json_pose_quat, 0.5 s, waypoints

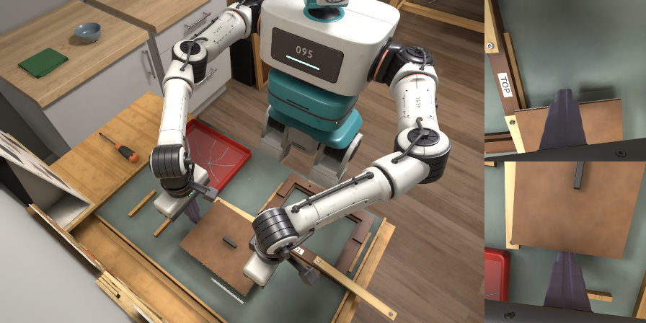R 594 -32 59, -5 2 -100, 100 0 -5, 0. L 593 198 58, -5 -2 -100, 100 1 -5, 0. Base. Camera 800 295 798, -46 -37 -81, -59 80 -2
{"right": {"position": [0.594, -0.032, 0.059], "rotation": [0.024, -0.707, -0.707, 0.008], "gripper": 0.000}, "left": {"position": [0.593, 0.198, 0.058], "rotation": [0.009, -0.703, -0.711, 0.026], "gripper": 0.000}, "base": [0.000, 0.000, 0.000]}

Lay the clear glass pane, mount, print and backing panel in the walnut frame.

{"right": {"position": [0.605, -0.029, 0.028], "rotation": [0.025, -0.705, -0.708, 0.004]}, "left": {"position": [0.605, 0.195, 0.028], "rotation": [0.003, -0.706, -0.707, 0.028]}}
